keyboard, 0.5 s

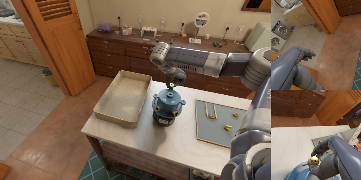R 196 438 488, 0 100 1, 92 0 40, 20, tips 14 28 124, 24 63 125, 6 64 125, -10 42 56, -22 41 51. L -489 338 184, 0 100 0, 53 1 -85, 96, tips 15 12 123, 21 -106 124, 4 -106 125, -13 -107 122, -28 -104 102. Base. Head -12 45. Camera 645, 1 70 71, 100 -1 0

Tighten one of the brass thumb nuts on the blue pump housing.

R> d1 e1 z12 thumb 0 -10 1 index 1 9 1 middle 0 10 1 ring 0 0 2 little 0 -1 2
